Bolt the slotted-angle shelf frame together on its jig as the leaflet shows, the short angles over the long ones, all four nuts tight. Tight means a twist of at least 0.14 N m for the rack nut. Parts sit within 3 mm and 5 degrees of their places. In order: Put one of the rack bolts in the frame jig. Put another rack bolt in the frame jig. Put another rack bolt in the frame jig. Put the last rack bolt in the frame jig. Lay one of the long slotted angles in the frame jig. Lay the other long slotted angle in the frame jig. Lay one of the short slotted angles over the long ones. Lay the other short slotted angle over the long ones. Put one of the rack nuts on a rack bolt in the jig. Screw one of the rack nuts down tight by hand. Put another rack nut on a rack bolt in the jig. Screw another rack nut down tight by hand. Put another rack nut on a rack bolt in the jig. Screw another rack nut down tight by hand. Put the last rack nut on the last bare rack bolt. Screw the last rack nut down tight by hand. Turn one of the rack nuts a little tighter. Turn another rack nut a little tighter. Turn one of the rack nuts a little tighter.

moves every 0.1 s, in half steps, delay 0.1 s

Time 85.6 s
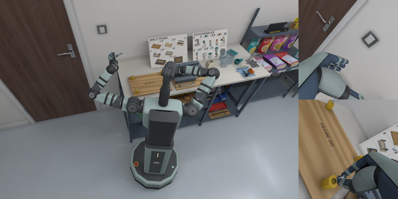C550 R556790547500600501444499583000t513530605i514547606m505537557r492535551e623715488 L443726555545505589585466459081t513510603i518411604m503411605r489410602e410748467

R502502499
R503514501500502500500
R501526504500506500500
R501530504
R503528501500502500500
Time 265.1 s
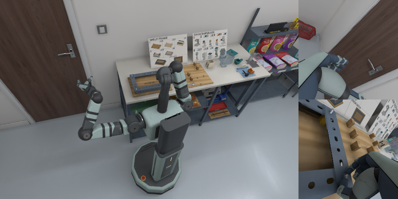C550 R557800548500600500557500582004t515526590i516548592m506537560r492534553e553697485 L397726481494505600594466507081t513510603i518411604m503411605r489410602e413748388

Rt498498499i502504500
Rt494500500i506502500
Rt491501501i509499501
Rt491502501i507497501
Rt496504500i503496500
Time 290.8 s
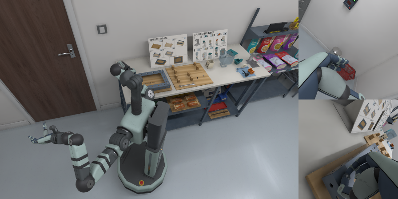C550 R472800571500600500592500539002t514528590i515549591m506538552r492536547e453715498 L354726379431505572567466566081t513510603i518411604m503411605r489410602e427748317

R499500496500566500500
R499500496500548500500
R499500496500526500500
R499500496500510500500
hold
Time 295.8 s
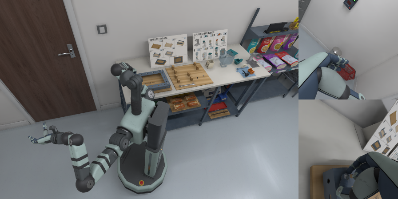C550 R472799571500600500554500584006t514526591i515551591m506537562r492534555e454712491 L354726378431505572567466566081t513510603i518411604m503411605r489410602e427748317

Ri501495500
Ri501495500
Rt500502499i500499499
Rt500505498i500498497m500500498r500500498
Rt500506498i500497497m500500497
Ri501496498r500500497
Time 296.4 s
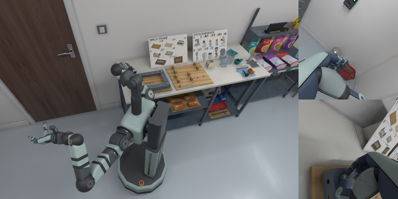C550 R473799572500600500554500584006t514524590i516548591m506537562r492534555e454712491 L354726379431505572567466566081t513510603i518411604m503411605r489410602e427748317

Ri501495498m500500497
Rm500500497r500500498
Rr500500498
Rm500500497r500500498
hold
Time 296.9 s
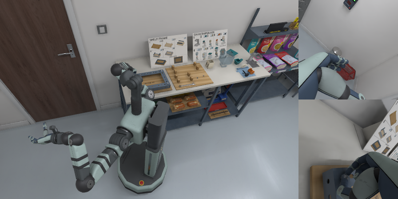C550 R473799571500600500554500584004t514526590i516548591m506537557r492534551e454712491 L354726378431505572567466566081t513510603i518411604m503411605r489410602e427748317

Rm500500498r500500498
Rm500500498r500501498
hold
hold
Rm500501499r500501499
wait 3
Ri500498499m500500501r500500501
Rt500498500i500504500m500500502r500499502
Rt499497500i501505500m500499503
Rt497498500i504503500r500499502
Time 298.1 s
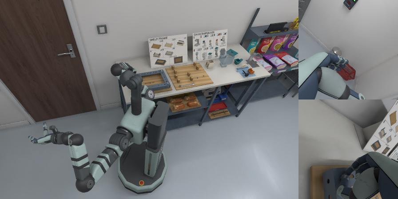C550 R472799571500600500554500584005t514526590i515549592m506538554r492535548e454712491 L354726378431505572567466566081t513510603i518411604m503411605r489410602e427748317

Rt494500500i507500500m500500502r500500502
Rt492502500i508498500
Ri505497500m500500501r500500502
Rt498504499i501495499m500500501
Rt503506499i497493498m500500501
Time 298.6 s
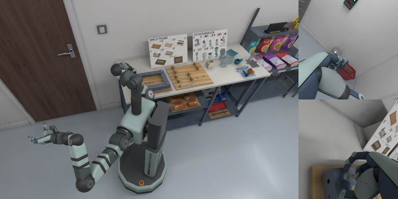C550 R473799571500600500554500584006t507525590i524550592m506538556r492535551e454712491 L354726378431505572567466566081t513510603i518411604m503411605r489410602e427748317

Rt505508498i495492497m500500501
Rt505505499i496494498
Rt505505499m500500501
Rt506505498r500500501
Ri496495497
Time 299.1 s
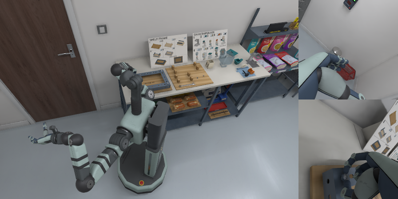C550 R473799571500600500554500584002t508528590i522547592m506537558r492535552e454712491 L354726378431505572567466566081t513510603i518411604m503411605r489410602e427748317

Rt506505497
Rt506506497
Rt506506497i498494497
Ri498494497
hold
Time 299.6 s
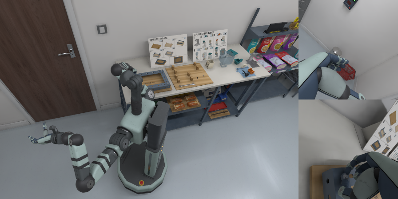C550 R473799571500600500554500584004t513526591i518548592m506538558r492535553e454712491 L354726378431505572567466566081t513510603i518411604m503411605r489410602e427748317

Rt501500499i498501499
Rt501498499i499504499
Rt501497499i500505499
Rt498498500i502503500
Rt494499500i505501500
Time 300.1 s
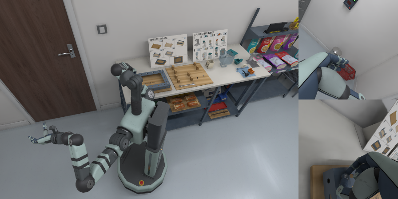C550 R472799571500600500554500584007t515525589i515551591m506538558r492535553e454712491 L354726378431505572567466566081t513510603i518411604m503411605r489410602e427748317

Rt491501501i508498500
Rt492502500i508497500
Rt496503500i504495499
Rt501506499i499493499
Rt504508499i495492498
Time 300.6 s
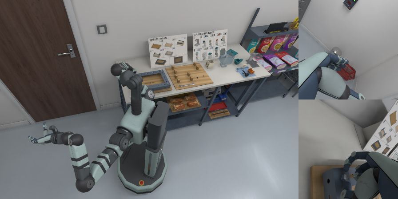C550 R472799571500600500554500584006t506526590i524550591m506538558r492535553e454712491 L354726378431505572567466566081t513510603i518411604m503411605r489410602e427748317

Rt506506499i496493498
Ri496495498
hold
Rt505505498
Rt506505497i497494496
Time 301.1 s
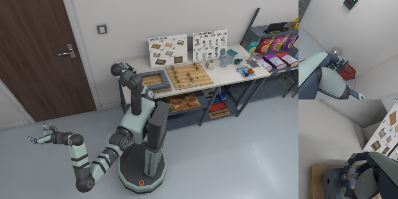C550 R472799571500600500554500584002t509528591i521547592m506538558r492535553e454712491 L354726378431505572567466566081t513510603i518411604m503411605r489410602e427748317

Ri497494496
Rt506506497i497494496
Ri497494496
Rt504507497
Rt501500499i498500499
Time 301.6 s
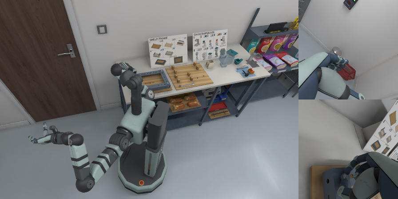C550 R473799571500600500554500584004t514526591i517548592m506538558r492535553e454712491 L354726378431505572567466566081t513510603i518411604m503411605r489410602e427748317

Rt501499499i499503499
Rt501497499i500505499
Rt499498500i501504500
Rt496499500i504502500
Rt492501500i507499500
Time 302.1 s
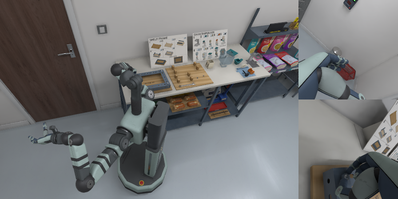C550 R472799571500600500554500584009t515524590i516552591m506538558r492535553e454712491 L354726378431505572567466566081t513510603i518411604m503411605r489410602e427748317

Rt491502500i508497500
Rt494503500i505496500
Rt499504500i501494499
Rt503507499i496492498
Rt505508498i495492497
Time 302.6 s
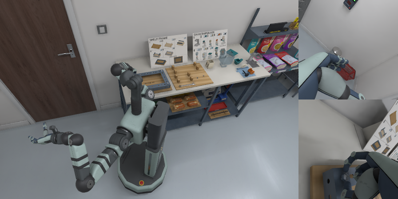C550 R473799571500600500554500584003t507527590i523547591m506538558r492535553e454712491 L354726378431505572567466566081t513510603i518411604m503411605r489410602e427748317

Rt505505499
R503502500
Rt506505498i497495497
hold
Rt506505497i496495497
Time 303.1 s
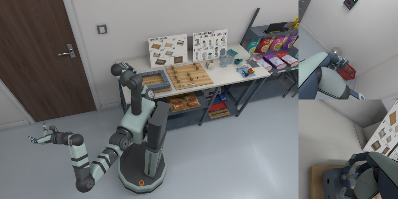C550 R473799571500600500554500584002t509528590i520547592m506538558r492535553e454712491 L354726378431505572567466566081t513510603i518411604m503411605r489410602e427748317

Rt506505497
Rt506505497
Rt506506497
hold
Rt503499500i499502500
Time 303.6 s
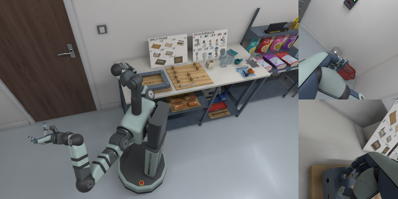C550 R473799571500600500554500584004t512527590i516548592m506538558r492535553e454712491 L354726378431505572567466566081t513510603i518411604m503411605r489410602e427748317

Rt503498500i499505500
Rt502497500
Rt498498500i502503500
Rt494500500i506500500
Rt491501500i508498500
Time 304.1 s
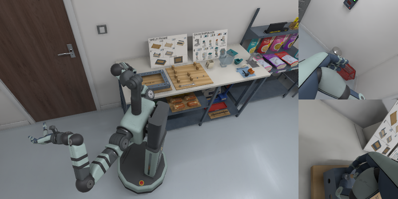C550 R472799571500600500554500584009t514524590i516552592m506538558r492535553e454712491 L354726379431505572567466566081t513510603i518411604m503411605r489410602e427748317

Rt493502500i507496500
Rt497503499i503495499
Rt502506499i498493498
Rt504508498i495492497
Rt505506499
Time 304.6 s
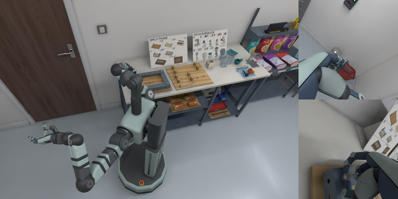C550 R472799571500600500554500584001t507528590i522546591m506538558r492535553e454712491 L354726378431505572567466566081t513510603i518411604m503411605r489410602e427748317

Rt505505499
Ri497495497
Rt506505498
Ri496495496
Rt506505497
